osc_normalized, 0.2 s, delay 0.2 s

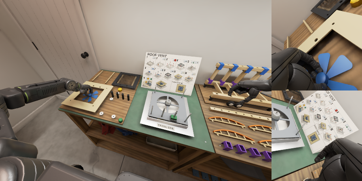R 540 -361 227, -1 0 -100, 81 58 0, 24, tips 13 14 105, 13 65 106, 5 37 62, -8 33 56, -18 32 50. L 528 511 30, 0 0 -100, -100 0 0, 17, tips 13 -24 104, 20 -54 105, 5 -52 105, -8 -34 53, -18 -33 48. Base. Camera 133 22 542, 71 19 -68, 26 -97 0

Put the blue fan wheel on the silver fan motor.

[0.000, 0.000, 0.000, 0.000, 0.000, 0.000, 0.40, 0.000, 0.000, 0.000, 0.000, 0.000, 0.000, 0.000, 0.000, 0.000, 0.000, 0.000, 0.000, 0.000, 0.000, 0.000, 0.000, 0.000, 0.079, 0.000, 0.000, -0.005, 0.96, 0.000, 0.000, 0.000, 0.000, 0.000, 0.000, 0.000, 0.000, 0.000, 0.000, 0.000, -0.007, -0.002, -0.001, -0.006, 0.000, 0.000, 0.000]
